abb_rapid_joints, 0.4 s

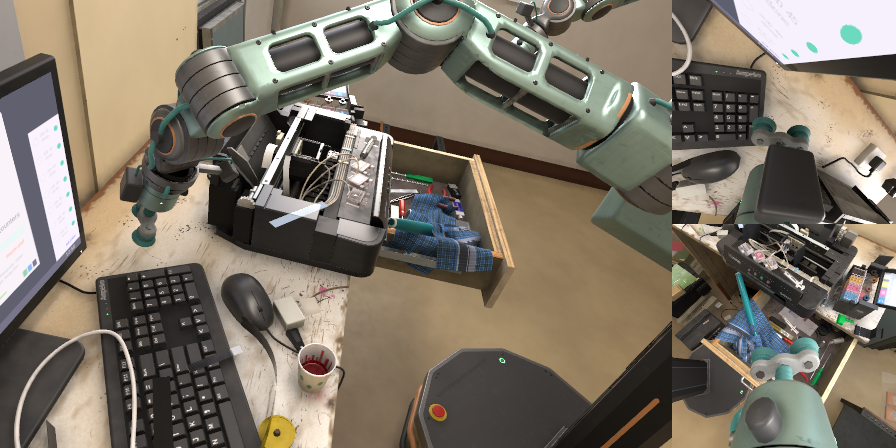R joints 140 24 38 115 3 -21 97, 499 -27 255, 11 65 -75, 98 3 17, 40. L joints 110 32 -60 63 -50 -12 58, 507 750 88, 32 20 -92, 91 -35 24, 40. Torso joints 589. Camera -30 934 543, 54 -59 -60, -62 -76 20
T_ROB_R: MoveAbsJ [140.1,23.7,38.2,115.3,2.6,-21.0,97.1], vmax, fine, tool0;
T_ROB_R: g_MoveTo 40.0;
T_ROB_L: MoveAbsJ [110.1,32.2,-59.6,62.9,-50.4,-12.2,58.1], vmax, fine, tool0;
T_ROB_L: g_MoveTo 40.0;
Set_torso [589.2];

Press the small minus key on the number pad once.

T_ROB_L: MoveAbsJ [107.4,31.7,-59.6,61.8,-49.0,-9.4,54.7], vmax, fine, tool0;
